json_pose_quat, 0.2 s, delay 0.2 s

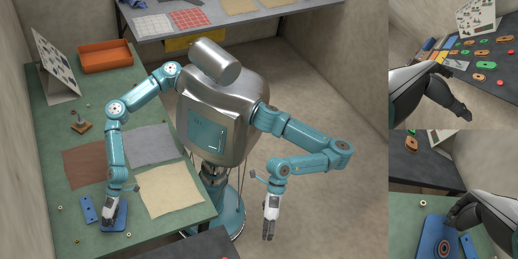R 636 -135 62, 0 0 -100, 98 17 0, 4, tips 15 37 124, 21 53 124, 3 59 126. L 400 430 282, 0 0 -100, -88 -47 0, 96, tips 15 12 123, 21 -106 124, 4 -106 125. Base. Camera 1139 559 1512, -58 -36 -73, -55 83 3
{"right": {"position": [0.636, -0.135, 0.062], "rotation": [0.002, 0.643, 0.766, 0.001], "gripper": 0.004, "thumb": [0.015, 0.037, 0.124], "index": [0.021, 0.053, 0.124], "middle": [0.003, 0.059, 0.126]}, "left": {"position": [0.400, 0.430, 0.282], "rotation": [0.001, -0.857, 0.516, -0.001], "gripper": 0.096, "thumb": [0.015, 0.012, 0.123], "index": [0.021, -0.106, 0.124], "middle": [0.004, -0.106, 0.125]}, "base": [0.000, 0.000, 0.000]}

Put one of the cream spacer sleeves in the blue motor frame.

{"right": {"position": [0.636, -0.134, 0.059], "rotation": [0.001, 0.643, 0.765, 0.001], "gripper": 0.000, "thumb": [0.014, 0.047, 0.120], "index": [0.020, 0.051, 0.124], "middle": [0.004, 0.049, 0.121]}}
